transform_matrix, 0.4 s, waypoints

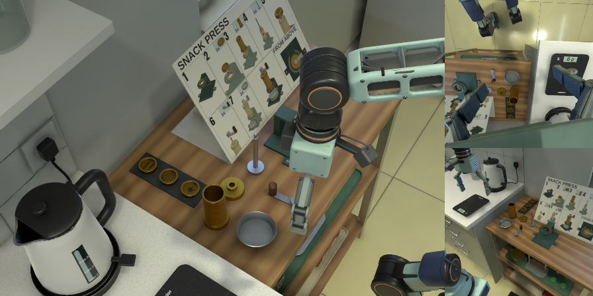R 420 96 324, 1 0 -100, 0 100 0, 138. Base. Camera 353 656 1176, 22 -57 -79, -95 -31 -5
matrix: -1.000 -0.001 0.006 0.420 -0.001 1.000 -0.002 0.096 -0.006 -0.002 -1.000 0.324; gripper: 0.138
base: 0.000 0.000 0.000

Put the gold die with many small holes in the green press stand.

matrix: -1.000 0.000 0.001 0.422 0.000 1.000 0.000 0.096 -0.001 0.000 -1.000 0.323
base: 0.083 0.003 -0.138
